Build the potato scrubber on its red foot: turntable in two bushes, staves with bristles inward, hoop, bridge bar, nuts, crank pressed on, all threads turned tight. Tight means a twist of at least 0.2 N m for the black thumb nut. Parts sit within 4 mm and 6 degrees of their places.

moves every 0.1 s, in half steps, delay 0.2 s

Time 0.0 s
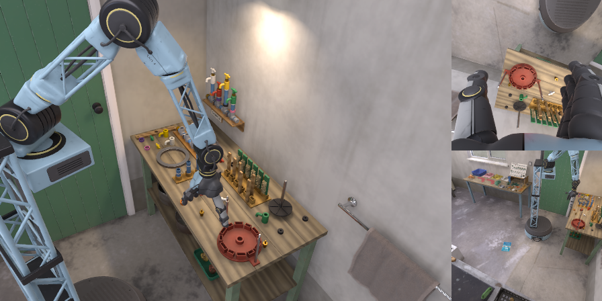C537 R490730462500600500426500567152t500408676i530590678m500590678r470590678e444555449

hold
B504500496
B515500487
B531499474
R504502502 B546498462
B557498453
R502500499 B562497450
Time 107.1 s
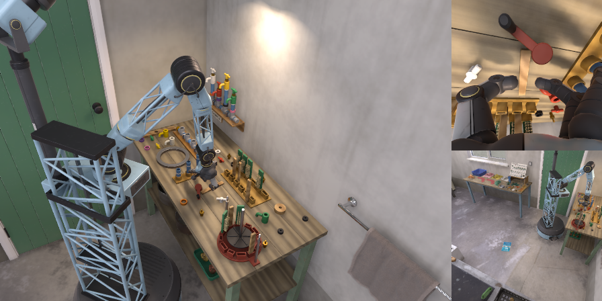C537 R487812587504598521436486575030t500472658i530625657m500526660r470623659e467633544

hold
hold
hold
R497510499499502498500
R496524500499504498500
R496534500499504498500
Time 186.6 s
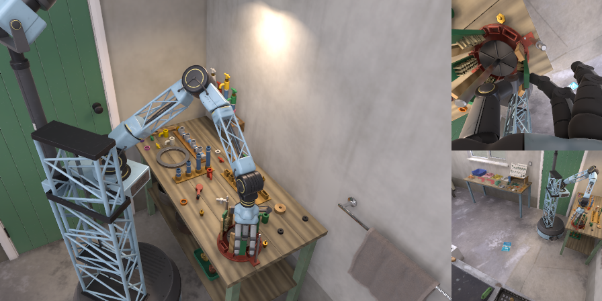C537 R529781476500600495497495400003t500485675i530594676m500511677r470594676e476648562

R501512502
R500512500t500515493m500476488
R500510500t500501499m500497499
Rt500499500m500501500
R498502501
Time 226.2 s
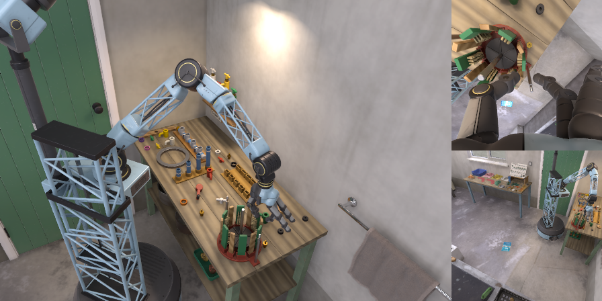C537 R548763488505600497587494451025t500474676i530620661m500523678r470624658e470640559

hold
hold
hold
Rt500499501m500502501
R500498500t500487504m500514504
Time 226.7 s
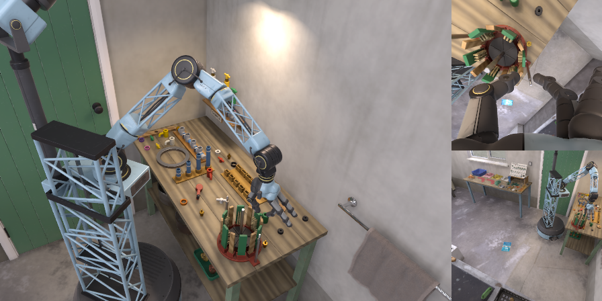C537 R548757488505600497587494451025t500474676i530625657m500523678r470624657e467637559

Rt500464507m500536506
Rt500448503m500550502
R500500500t500446496m500549497
Rt500463494m500536494
hold
Rt500489496
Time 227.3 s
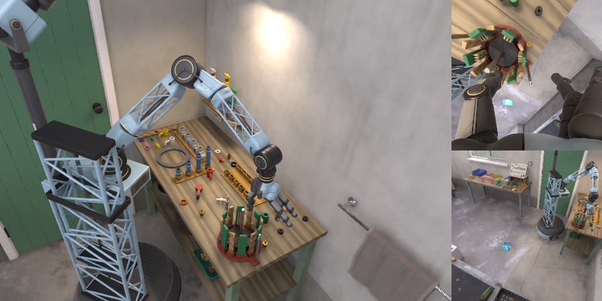C537 R548757488505600497587494451118t500429682i530625657m500571683r470624657e467637559

hold
R496500505t500499499m500498500
R483502521t500504499m500494500
R466502543t500508500m500491500
R446502568t500510499m500490499
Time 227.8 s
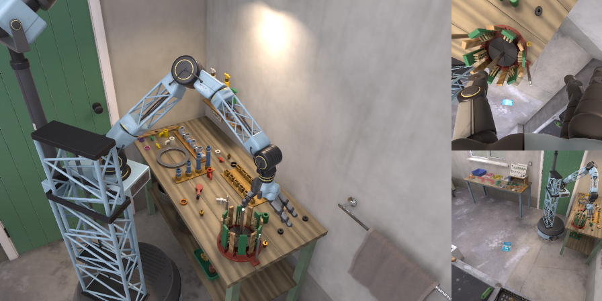C537 R548757488505600497587494451152t500408676i530625657m500590678r470624657e467636559

R435504583500498500500t500510499m500490499e439464546
R428506592501498502500t500509500m500490500e433462551
R426506596t500507500m500490500e429464548
R426506596t500507500m500489500e426464543
R425504594501498502500t500506500m500489500e425466539
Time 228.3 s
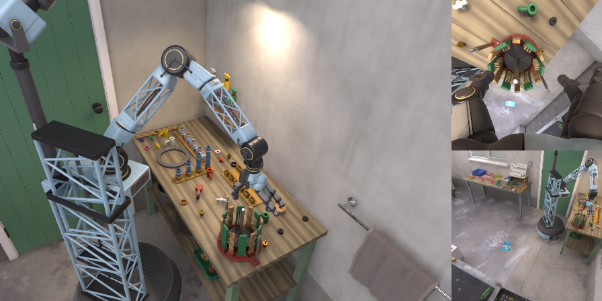C537 R535758505506600497587494452129t500422676i530625657m500574678r470624657e454629568

R427504593t500507499m500488500
R427506593t500508499m500488500
R426508596499498503500t500508500m500488500
R426506596t500508500m500489499
R428506594501498502500t500509500m500489494e423480524
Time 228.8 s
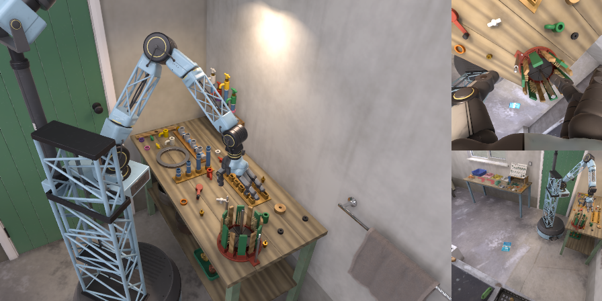C537 R517760528506600498588494453102t500432676i530625657m500557678r470624657e435620577

R427508593t500509500m500489489e426482522
R427510593501498502500t500510500m500489485e427484519
R427510593t500510500m500490488e430486517
R427512593501498502500t500510498m500496493e432490516
R427514593t500510492m500496497
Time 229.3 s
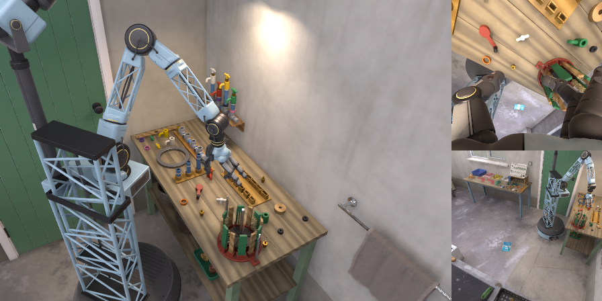C537 R499761552505600498589494454072t500443676i530625657m500538667r470624657e415614583

R427516593501498502500t500511487m500497499
R427516593t500511484
R427518593501498502500t500510488
R428520594t500507498i500499501m500495499r500499501e443504523
R427522593501498502500t500495506i500499500m500499500r500501500e445508526
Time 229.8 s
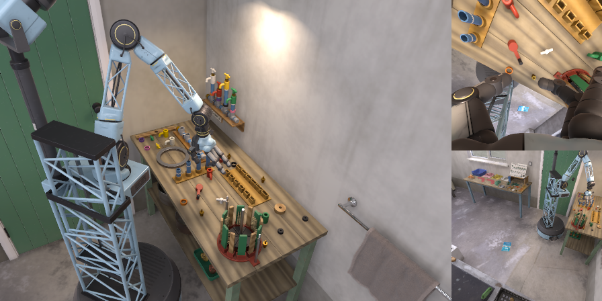C537 R480765575505600498589495455047t500461664i530625657m500531660r470624657e398612587

R428524592t500496501e445510526
R430524591501498502500t500501497i500501499e450512525
R428526592e451514527
R428526592503498501500t500504497i500501500e451516527
R427528590503498501500t500502499i500498502m500495498r500500499e450520530
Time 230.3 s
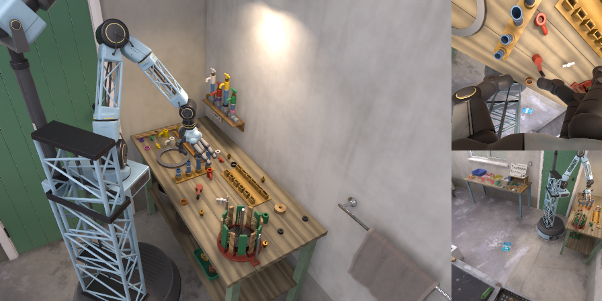C537 R462771598504600497590495456043t500463660i530624657m500529660r470624657e383615594

R430530591t500502500i500499501m500501500r500501499
R430530591501498502500r500502498
R430530591r500505496
R427530590
R427532590503498501500r500502498e451532532
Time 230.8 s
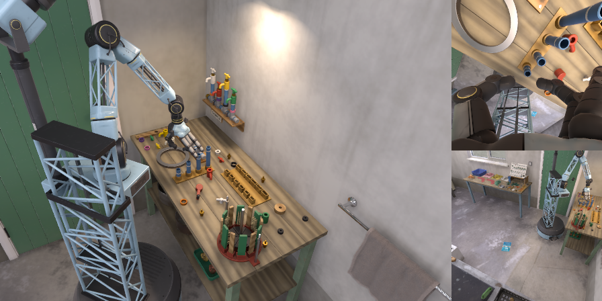C537 R444778621504600498590495457038t500467658i530624657m500529659r470622660e369620603

R430530591e451534532
R430530591502498503500e451538532
R430530591502498503500
R430532591
R432534587
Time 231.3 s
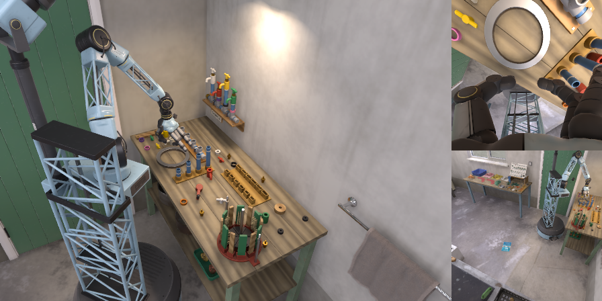C537 R427786644504600498591495458039t500467658i530624657m500530660r470625657e356629612

R439542578503498501500
R452558562
R472578537e491556549
R489590517e508558552
R499578503e518544543
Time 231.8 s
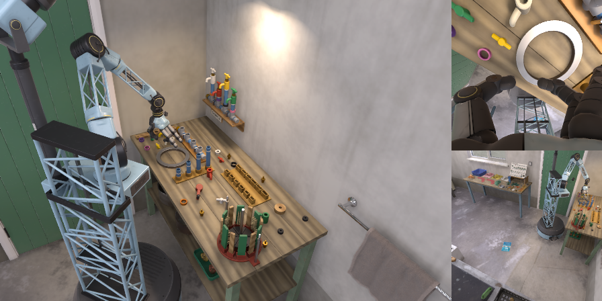C537 R411796665504600498591496460039t500467658i530624657m500530660r470625657e346641620

R502550499e520526527
R502524499e511510514
Re506504506
R502502499500500500500
hold
